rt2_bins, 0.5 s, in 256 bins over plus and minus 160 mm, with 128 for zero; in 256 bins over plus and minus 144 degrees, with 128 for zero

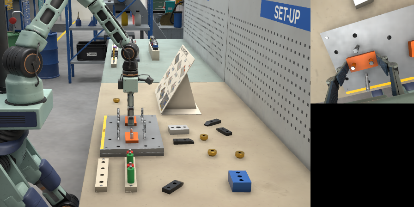R 420 153 50, 0 0 -100, 1 -100 0, 87. Base. Camera 417 -1542 630, 6 95 -29, 100 -6 1

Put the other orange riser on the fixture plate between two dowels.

0 128 128 128 128 128 128 64 128 128 128
